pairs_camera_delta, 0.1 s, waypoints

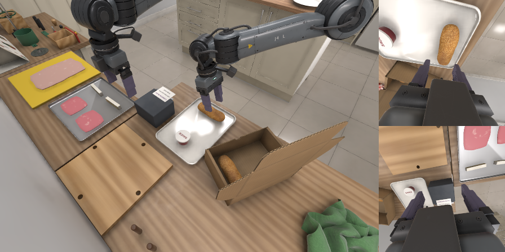R -217 -130 579, 1 61 79, -75 -52 41, 94. L 93 -88 696, 24 75 62, 66 -60 46, 58. Base. Camera 1446, -1 -61 -79

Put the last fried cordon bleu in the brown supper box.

R: position x=+0 y=+0 z=+0 | L: position x=-2 y=-7 z=+9 rotation rx=+0.2 ry=-0.1 rz=+0.1
